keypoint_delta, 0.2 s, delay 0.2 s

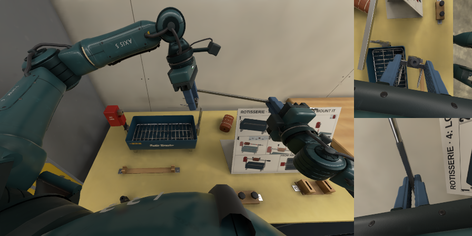R 312 256 339, 8 0 100, 0 100 0, 8. L 54 247 333, 33 94 -9, -26 0 -97, 43. Base. Head 18 44. Camera 591, 0 69 72, 100 0 0

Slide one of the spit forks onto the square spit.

R499500500501507499501491500 L455488535498500506498500486 B500500500 E500500
